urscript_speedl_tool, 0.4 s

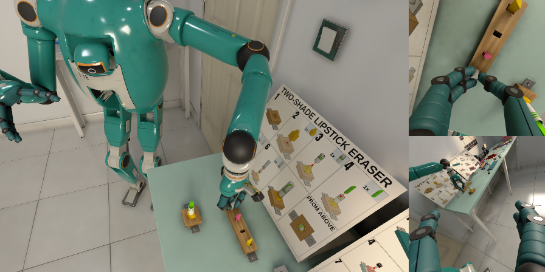R -466 401 494, 81 32 -48, -58 41 -70, 126, tips 0 -75 146, 12 74 147, -12 74 147. L 98 576 336, 4 100 1, -73 4 -68, 2, tips 0 10 146, 12 -11 148, -12 -7 146. Base. Camera 615, 2 68 73, 100 -4 0

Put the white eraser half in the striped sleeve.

speedl(in_tool([0.000, 0.000, 0.000, 0.00, 0.00, 0.00]), a=5) # right
rq_move(0) # right
set_thumb([0.000, 0.000, 0.000]) # right
set_index([0.000, 0.000, 0.000]) # right
set_middle([0.000, 0.000, 0.000]) # right
speedl(in_tool([-0.008, 0.012, -0.092, 0.01, 0.00, -0.01]), a=5) # left
rq_move(255) # left
set_thumb([0.000, 0.000, 0.000]) # left
set_index([0.000, 0.000, 0.000]) # left
set_middle([0.000, 0.000, 0.000]) # left
set_base([0.000, 0.000, 0.000])
